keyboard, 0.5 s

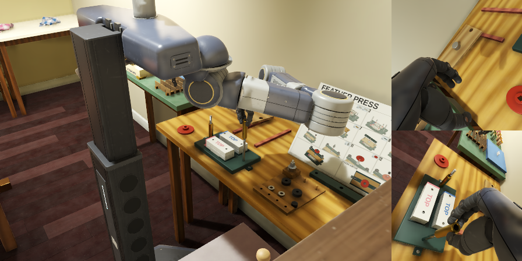R 160 610 1093, -1 100 -2, -42 1 91, 11, tips 15 31 124, 24 57 125, 6 57 125, -10 43 56, -22 42 51. L -77 604 1456, 1 100 0, -98 1 -17, 52, tips 15 -13 124, 24 -80 125, 6 -80 125, -10 -40 66, -22 -40 59. Base. Camera 807, -2 51 86, 100 3 0

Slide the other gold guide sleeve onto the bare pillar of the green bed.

R> d1 f42 s1 k1 x11
